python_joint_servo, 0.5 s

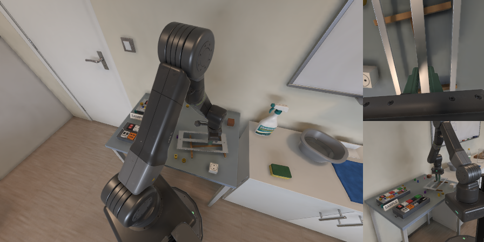R joints 80 48 96 -1 35 59, 74 -464 61, -1 -1 -100, 66 -75 0, 18. Torso joints 480. Base. Head -43 50. Camera -115 -56 737, 47 -44 -76, -69 -73 0
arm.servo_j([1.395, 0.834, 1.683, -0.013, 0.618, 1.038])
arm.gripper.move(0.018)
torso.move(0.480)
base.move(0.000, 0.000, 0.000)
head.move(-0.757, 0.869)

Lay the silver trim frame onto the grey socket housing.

arm.servo_j([1.152, 0.726, 1.850, 0.005, 0.567, 1.329])
arm.gripper.move(0.008)
